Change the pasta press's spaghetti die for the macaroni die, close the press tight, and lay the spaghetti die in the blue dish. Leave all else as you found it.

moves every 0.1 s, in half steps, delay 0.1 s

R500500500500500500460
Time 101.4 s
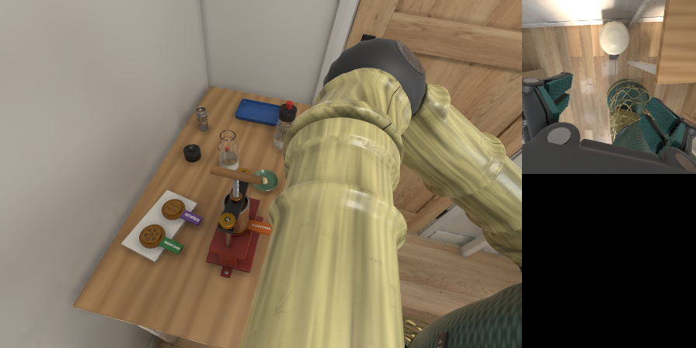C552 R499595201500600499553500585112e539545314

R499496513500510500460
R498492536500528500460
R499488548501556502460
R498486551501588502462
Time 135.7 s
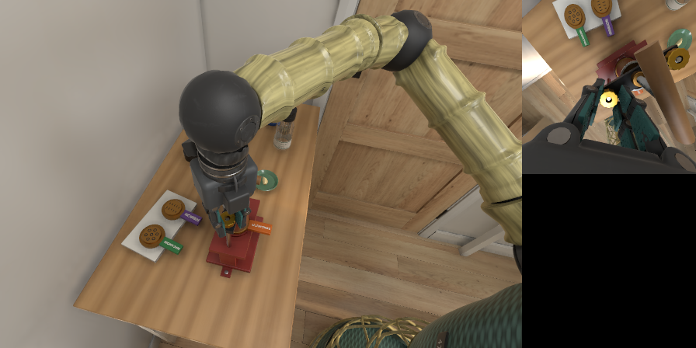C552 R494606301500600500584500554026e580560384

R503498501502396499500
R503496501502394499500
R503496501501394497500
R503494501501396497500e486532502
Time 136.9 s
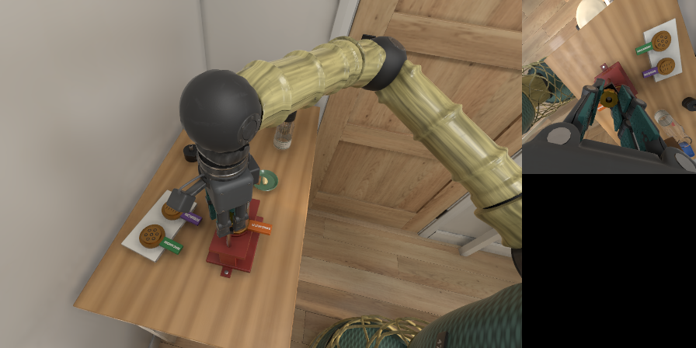C552 R494606301500600500456500590026e576574386

R501498502502500499510
R501500502502500499508
hold
hold
R501498497500502500500
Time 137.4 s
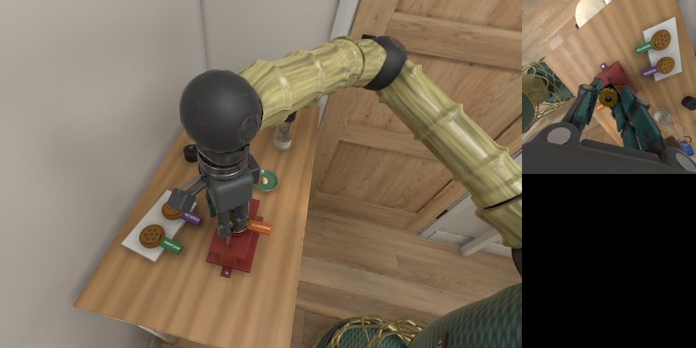C552 R494606301500600500456500590034e576574386

R501498497500534500500
R499500498498574501500e506484499
R499500498498596501500
R500500500500602500500
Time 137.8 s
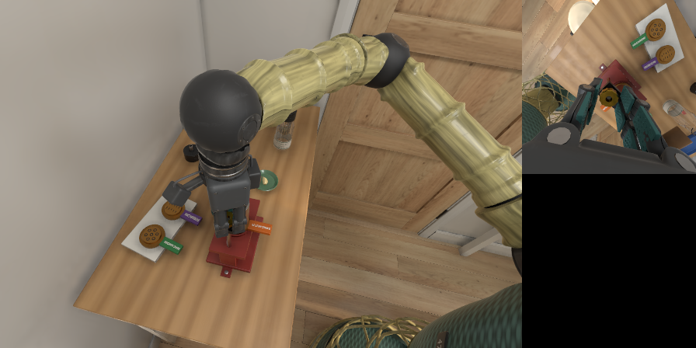C552 R494605301500600500482500598034e576571386

R500498500500604500500e512470497
R502498499500602500500
R500500500500602500500
R499498498499604503500
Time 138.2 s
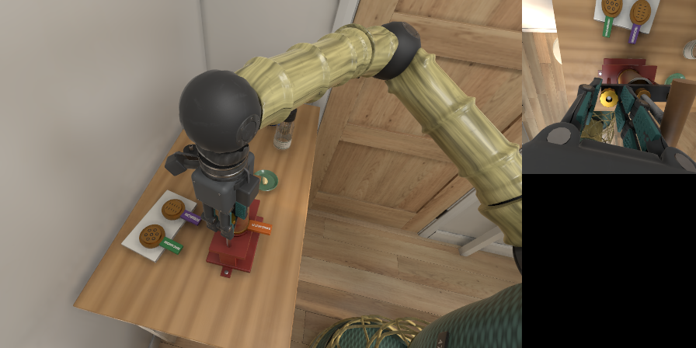C552 R495606301500600500556500583034e579565385

R499498498499604503500e513470494
R500500500500606500500
R500500500500606500500
R500498500498606501500
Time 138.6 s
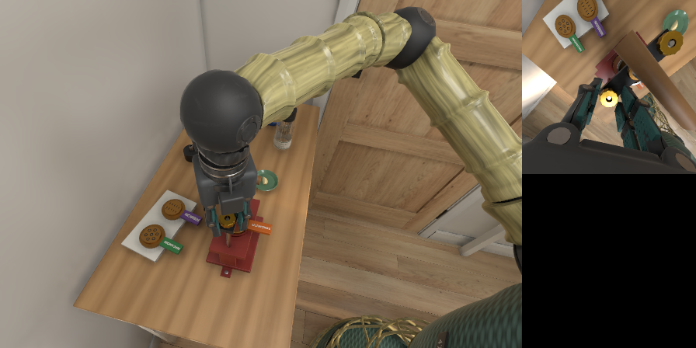C552 R494606301500600500598500518034e581557383

R502498499498608501500e516464491
R500498500500608500500
R500500500500608500500
R499498498500608500500e515462485
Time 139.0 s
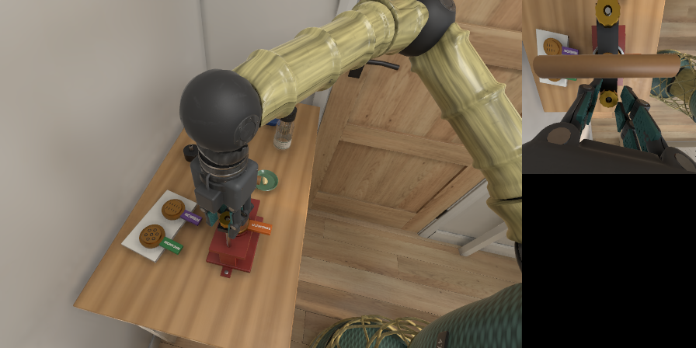C552 R494606301500600500581500441034e585548381

R500498500501608502500
R500498500499608503500
R502498499498608501500
R502498499500608500500
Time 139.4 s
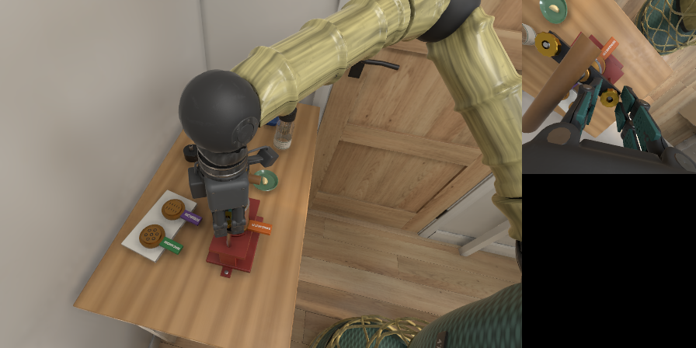C552 R494606301500600500513500401034e588539377

R497500499500606500500e512456473
R499500498500608500500
R500498500500610500500
R500498500501610502500
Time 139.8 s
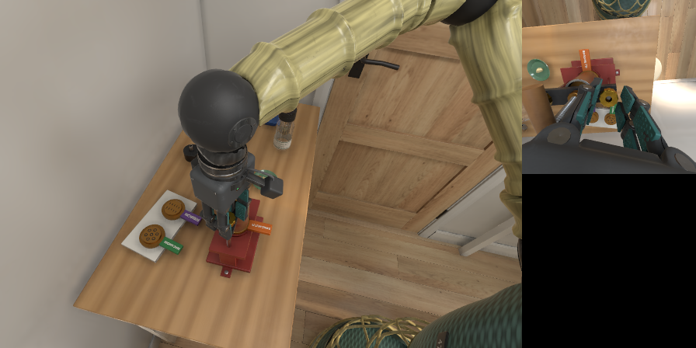C552 R494606301500600500436500424034e591529370

R499498498501612502500
R499498498498614501500
R500498500498612501500e516450452
R502500499500612500500
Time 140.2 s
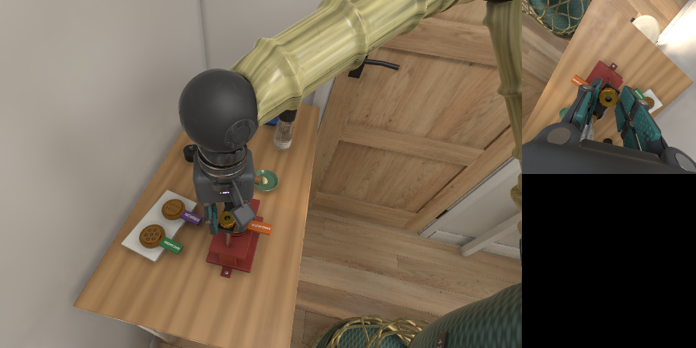C552 R494606301500600500400500498034e595516360

R501500497500612500500
R499498498500590500500
R500498500500546500500
R499500503500512500466
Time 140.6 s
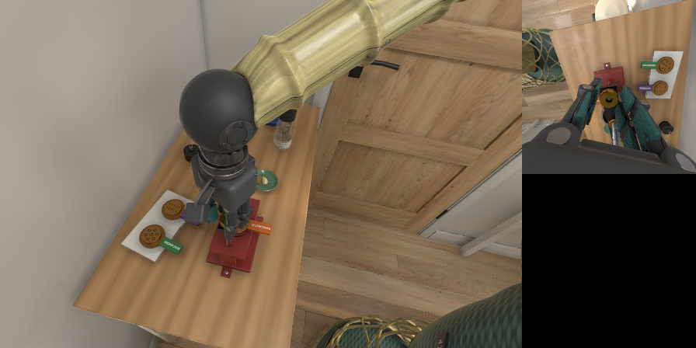C552 R494606301500600500424500565034e598506348

R501500502
hold
hold
hold
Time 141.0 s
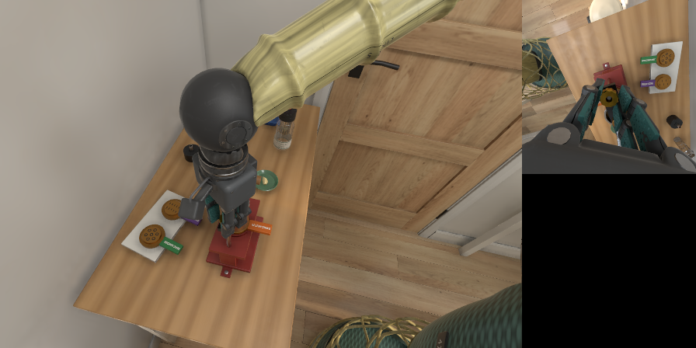C552 R495606301500600500432500574026e598505347

hold
R500500500500478500500
R500500500500432500500
R500500500500398500500
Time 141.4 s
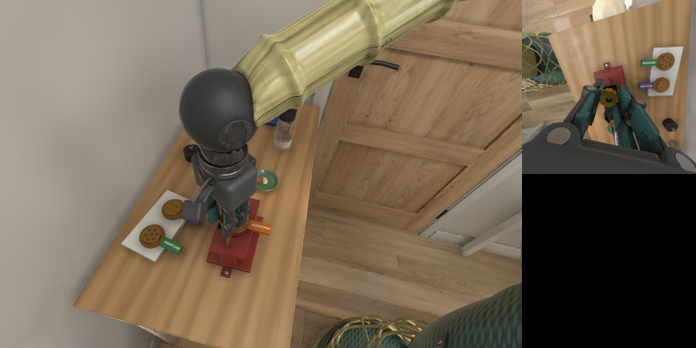C552 R495606301500600500423500564026e598506348

R500500500500386500500
R500500500501384502500e483562566
R500500500500386500500
R500500500500386500500
